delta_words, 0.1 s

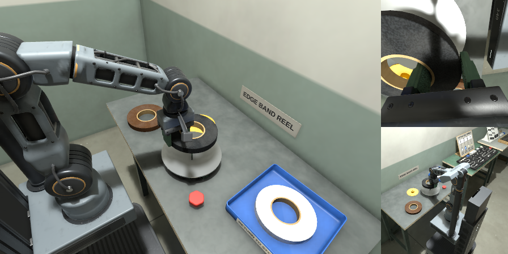R -35 468 474, -1 100 0, -86 -1 -50, 49. Base. Camera 1421, 1 67 74, 100 -2 0

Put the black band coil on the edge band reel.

R right 1 down 15 near 8 tipaway 0 close 10 B500500500
